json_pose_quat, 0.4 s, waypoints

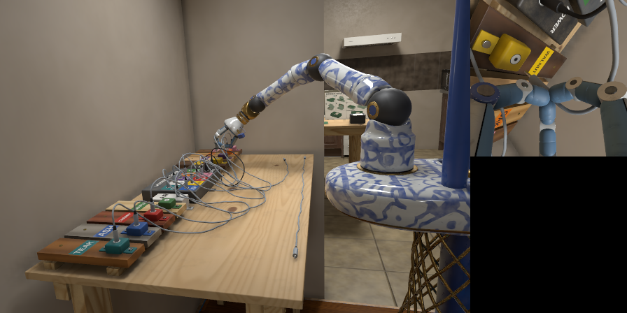R 684 -363 123, 74 16 -65, 64 11 76, 2, tips 0 -7 130, 9 4 132, -10 4 132. Base. Camera 248 988 395, 25 -94 -23, -97 -24 -6
{"arm": {"position": [0.684, -0.363, 0.123], "rotation": [0.256, 0.580, 0.700, 0.328], "gripper": 0.002, "thumb": [0.000, -0.007, 0.130], "index": [0.009, 0.004, 0.132], "middle": [-0.010, 0.004, 0.132]}, "base": [0.000, 0.000, 0.000]}

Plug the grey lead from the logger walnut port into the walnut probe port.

{"arm": {"position": [0.681, -0.362, 0.108], "rotation": [0.251, 0.595, 0.685, 0.338], "gripper": 0.000, "index": [0.003, 0.002, 0.128], "middle": [-0.004, 0.003, 0.128]}}
